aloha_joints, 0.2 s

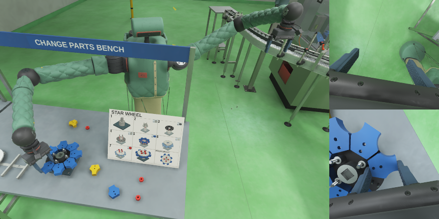R joints 100 73 -102 95 -82 79 -31, 767 -577 89, 11 13 -99, 78 -63 0, 57. L joints 35 119 -11 98 119 -112 2, 418 738 515, 0 0 -100, 0 -100 0, 110. Torso joints 582. Base. Camera 1390 -73 970, -74 12 -66, 14 99 3
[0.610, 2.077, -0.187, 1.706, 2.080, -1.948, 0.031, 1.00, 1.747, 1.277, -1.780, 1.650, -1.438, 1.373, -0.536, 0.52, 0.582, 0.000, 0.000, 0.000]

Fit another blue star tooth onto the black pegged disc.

[0.610, 2.077, -0.187, 1.706, 2.080, -1.948, 0.031, 1.00, 1.747, 1.276, -1.780, 1.649, -1.438, 1.373, -0.536, 0.64, 0.582, 0.000, 0.000, 0.000]
